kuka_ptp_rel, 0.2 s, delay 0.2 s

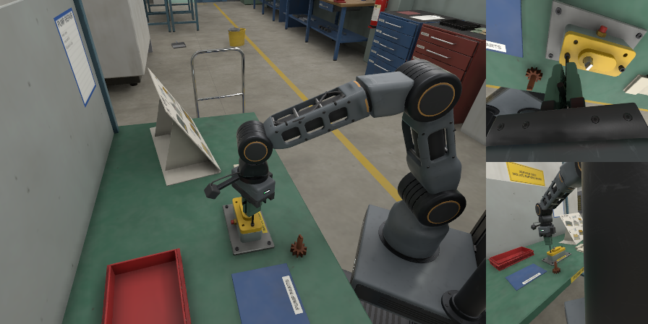R joints -31 17 96 0 66 -33, 449 232 125, 1 0 -100, 90 -44 0, 4. Torso joints 381. Base. Camera 241 696 633, 36 -72 -59, -90 -44 -1

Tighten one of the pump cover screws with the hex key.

PTP_REL {A1 0.21, A2 -0.02, A3 0.05, A4 0.17, A5 -0.10, A6 25.38}
GRIP(0.0)
